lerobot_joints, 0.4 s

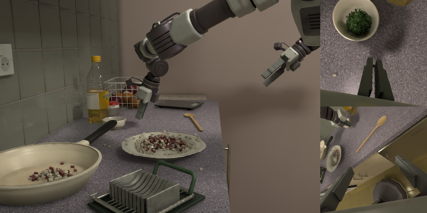R joints 36 61 -45 134 -51 -18 -72, 429 -124 178, 37 64 -67, 58 -72 -37, 104. L joints 59 31 -58 57 -70 -46 -43, 647 334 31, 28 23 -93, 64 -77 1, 7. Torso joints 893. Camera -457 853 318, 86 -48 -19, -49 -87 -1
{"right_j1.pos": 35.8, "right_j2.pos": 61.0, "right_j3.pos": -45.5, "right_j4.pos": 134.1, "right_j5.pos": -51.5, "right_j6.pos": -17.7, "right_j7.pos": -72.2, "right_grip.pos": 100, "left_j1.pos": 58.9, "left_j2.pos": 31.3, "left_j3.pos": -58.1, "left_j4.pos": 57.5, "left_j5.pos": -69.8, "left_j6.pos": -46.4, "left_j7.pos": -42.7, "left_grip.pos": 7, "t1.pos": 892.7}

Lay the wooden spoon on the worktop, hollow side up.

{"right_j1.pos": 35.8, "right_j2.pos": 61.0, "right_j3.pos": -45.5, "right_j4.pos": 133.9, "right_j5.pos": -51.5, "right_j6.pos": -17.6, "right_j7.pos": -72.3, "right_grip.pos": 100, "left_j1.pos": 58.1, "left_j2.pos": 33.4, "left_j3.pos": -56.3, "left_j4.pos": 63.6, "left_j5.pos": -75.7, "left_j6.pos": -47.7, "left_j7.pos": -36.9, "left_grip.pos": 8, "t1.pos": 892.7}
